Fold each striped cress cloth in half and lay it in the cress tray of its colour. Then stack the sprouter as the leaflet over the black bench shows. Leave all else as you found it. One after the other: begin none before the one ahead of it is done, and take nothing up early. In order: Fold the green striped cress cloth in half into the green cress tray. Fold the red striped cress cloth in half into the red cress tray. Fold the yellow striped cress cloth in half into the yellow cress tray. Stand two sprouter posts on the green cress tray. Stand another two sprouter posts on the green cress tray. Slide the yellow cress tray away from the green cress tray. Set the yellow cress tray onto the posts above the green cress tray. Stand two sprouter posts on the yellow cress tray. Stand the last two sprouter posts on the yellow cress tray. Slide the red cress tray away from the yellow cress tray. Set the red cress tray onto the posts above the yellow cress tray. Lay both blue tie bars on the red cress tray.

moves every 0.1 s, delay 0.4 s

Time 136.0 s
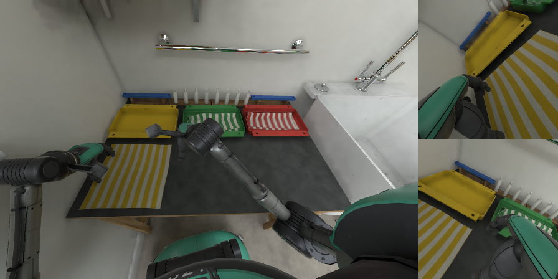C552 R481608322472596498489499599080t515499624i524594626m506594625r490540566l479539559e563605263 L418615309486599502503503400080t515501624i524406626m506406625r490460566l478461559e431606209 E486542

R483513487500503502500 L500501500
R487512489500502502500
R492513490500502501500 L500502499
R496514492500502501500 L500503499
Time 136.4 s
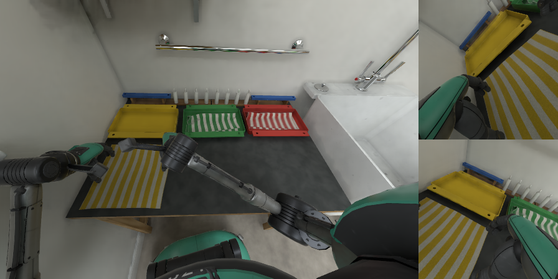C552 R469612315470595499493498600080t515499624i524594626m506594625r490540566l479539559e560603268 L418615309486599502503503400080t515501624i524406626m506406625r490460566l478461559e431606209 E486542

R499517493 L500510499
R500519495 L500517499
R500516497 L500518499
R500512499 L500514499
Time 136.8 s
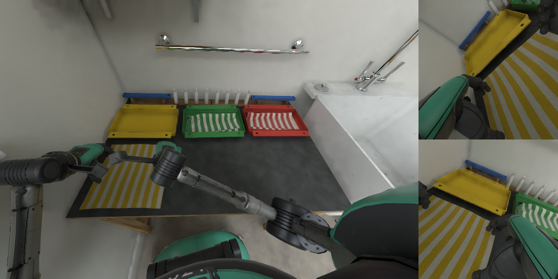C552 R465617311468595501497498600080t515499624i524594626m506594625r490540566l479539559e558604266 L418616309486599502503503400080t515501624i524406626m506406625r490460566l478461559e431606208 E486542

R500510499 L500510500
R500508500 L500508500
R500505500 L500505500
hold
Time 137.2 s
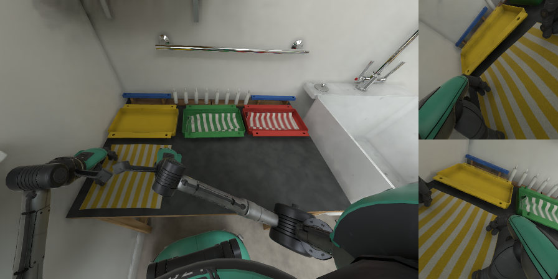C552 R464624309467595501497498600080t515499624i524594626m506594625r490540566l479539559e559605263 L418622308486599502503503400080t515501624i524406626m506406625r490460566l478461559e432606206 E486542

hold
hold
R500503500m499501500 L500503500
R500504500t500502500i500498500m499498500 Lt501498500i500502500m500502500
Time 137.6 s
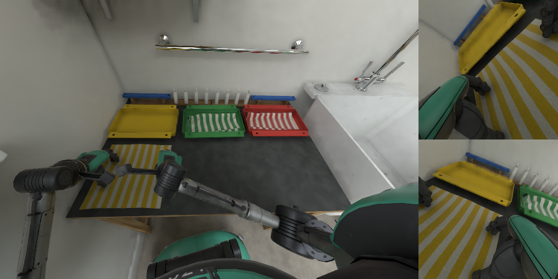C552 R464626309467594501497498600080t515499624i524594626m507594625r490540566l479539559e560606262 L418624309486599503503503400080t515501624i524406626m506406625r490460566l478461559e432606205 E486542

Rt500503500i500499500 Lt501493501m500503500r500500499l501500500
Rt500510501i500495501m499494501r500500498l500501498 Lt501486501i499506501m500507500r500500497l501500498
Rt501518501i500492501m499490501r500500497l501500497 L499503500t502480501i499509501m500509500
Rt501518500i500492500m499489500r500500497l501501497 Lt502481500r500500497l501500497
Rt500515500r500500497l501501497 L499504501t502481500i500508500m500505500r500500497
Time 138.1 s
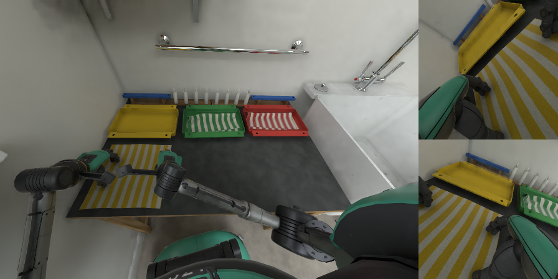C552 R464627310467594502497497600079t515500624i524593625m507594624r490540566l479539559e560606262 L418624309486599502503503400079t514500624i524407625m506407625r490460566l478461559e432606205 E486542

Rt500512498i500494499m499487499r500500497 Lt502482499i500507500m500504500l501499498
Ri500493499m499486499r500500497l500500498 Lt502482498i500508499m500504499r500500497l500500498
Rt499504499r500500497l500500498 Lt502484498i500508499m500504499l500500498
Ri500496500m499488500l500500498 Lt502489499i500507499m500503499r500499497l500500498
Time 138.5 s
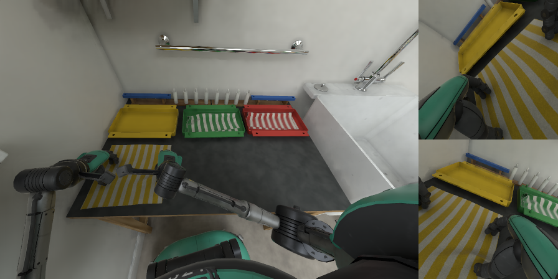C552 R464626310467594502497497600059t516514625i524585626m507591625r490540563l479540556e560606262 L418624308486599502503502400064t514493625i523412626m506416625r490460563l479460556e432606205 E486542

Rt499498500i500499500m499490500 Lt502494500r500499499
Rt499494500i500502500m500495500r500500502l500500502 Lt501499500i500502500m500498500r500500502l500500502
Rt500489500i500506500m500499500r500500504l500499506 Lt501505500i500497500m500495501r500499505l500501506
Rt500489500i500507500m499500500 Lt501507500i500496500m500494501r500500505
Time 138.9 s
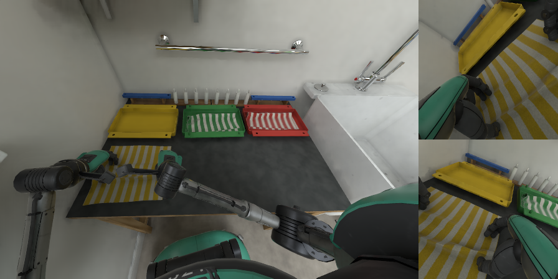C552 R464626310467594502497497600044t516523624i524578625m507585624r490540559l479540554e560606262 L418624309486599502503503400050t514484624i523417625m506421624r490460560l479460554e432606205 E486542

Rt500492501m499500501 Lt502508501i500495501r500500504
Rt500494500i500502500r500500502 Lt502509501l500500502
Rt500496500r500500502l501500501 Lt502509501i501497500r500500502
Rt499496500m499499501r500500502 Lt502510500r500500501
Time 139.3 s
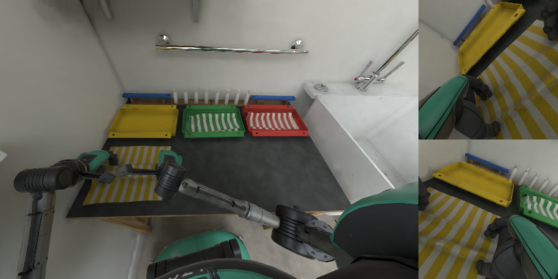C552 R464626310467594502497497600053t515515624i524581625m507585624r490540562l478539557e560606262 L418624309486599502503503400051t514484624i523419625m506418625r490459563l478461557e432606205 E486542

Rr500500502 Lt503511500i501498499l501500500
Rt499500500 Lt503512500i500501500
Rt500502500i500499500 Lt502502500
Rt500509500i500496500m499496500r500501499l500500499 Lt501501500
